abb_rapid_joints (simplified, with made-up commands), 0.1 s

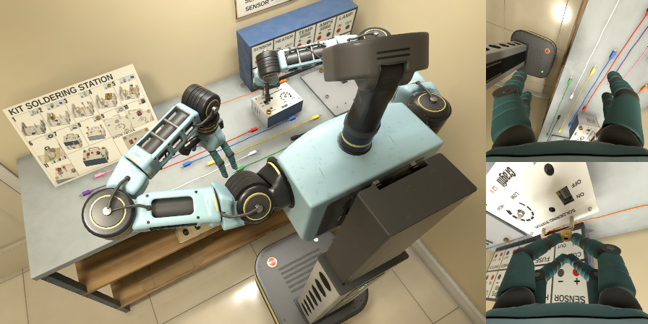R joints 89 19 -95 92 55 -90 9, 568 -66 134, 51 -23 -83, 41 91 0, 12, tips 18 -15 130, 19 13 130, -19 6 131, -19 -5 131. L joints 145 78 -124 143 -69 94 83, 298 245 216, 0 0 -100, 94 35 1, 112, tips 19 66 131, 19 -66 131, -19 -66 131, -19 66 131. Torso joints 663. Base. Camera -211 353 963, 51 -20 -84, -43 -90 -5
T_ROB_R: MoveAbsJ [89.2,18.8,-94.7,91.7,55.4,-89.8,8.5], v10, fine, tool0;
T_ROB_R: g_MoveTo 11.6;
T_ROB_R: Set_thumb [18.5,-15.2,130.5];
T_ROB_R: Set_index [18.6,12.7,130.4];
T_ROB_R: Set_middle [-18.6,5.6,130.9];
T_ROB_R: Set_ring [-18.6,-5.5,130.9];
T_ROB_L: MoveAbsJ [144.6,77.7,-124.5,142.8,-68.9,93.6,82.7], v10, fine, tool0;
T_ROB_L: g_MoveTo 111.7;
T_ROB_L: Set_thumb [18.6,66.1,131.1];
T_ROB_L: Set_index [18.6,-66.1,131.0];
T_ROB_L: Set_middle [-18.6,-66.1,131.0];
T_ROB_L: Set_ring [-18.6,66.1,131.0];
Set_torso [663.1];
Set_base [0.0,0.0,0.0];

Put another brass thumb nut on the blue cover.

T_ROB_R: MoveAbsJ [87.9,13.7,-94.9,87.0,54.1,-86.8,6.0], v300, fine, tool0;
T_ROB_R: g_MoveTo 0.0;
T_ROB_R: Set_thumb [18.5,-7.1,127.7];
T_ROB_R: Set_index [18.6,0.9,125.6];
T_ROB_R: Set_middle [-18.6,-8.2,124.1];
T_ROB_R: Set_ring [-18.6,8.2,124.0];
Set_base [0.0,0.1,0.0];
